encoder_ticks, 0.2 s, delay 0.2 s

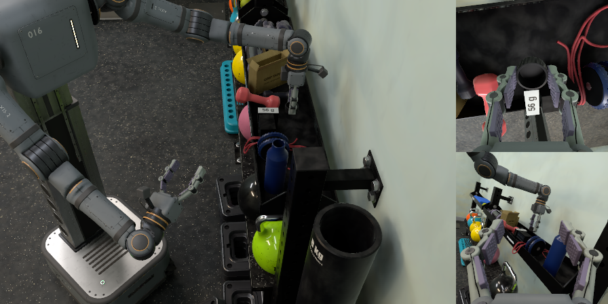R joints 34 -9 38 97 -101 -124, 504 83 1040, -23 93 29, 94 14 31, 80. L joints 25 50 58 49 -92 16, 480 581 934, 5 -7 -100, 64 -76 9, 44. Torso joints 807. Camera 1127 -434 1930, -47 51 -72, 73 68 0
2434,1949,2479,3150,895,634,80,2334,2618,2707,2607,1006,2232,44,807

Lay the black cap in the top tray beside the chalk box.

2434,1949,2480,3150,894,634,80,2390,2550,2528,2474,1108,2163,34,807
